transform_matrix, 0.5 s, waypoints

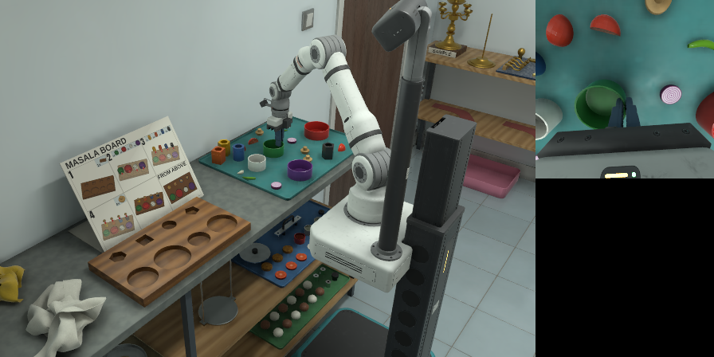R 591 -226 38, -1 1 -100, 1 -100 -1, 5. Base. Camera -558 1334 1043, 52 -68 -52, -79 -62 1
matrix: 1.000 0.009 -0.005 0.591 0.009 -1.000 0.005 -0.226 -0.005 -0.005 -1.000 0.038; gripper: 0.005
base: 0.000 0.000 0.000

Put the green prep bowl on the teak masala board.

matrix: 1.000 0.008 -0.005 0.591 0.008 -1.000 0.005 -0.226 -0.005 -0.005 -1.000 0.047; gripper: 0.000
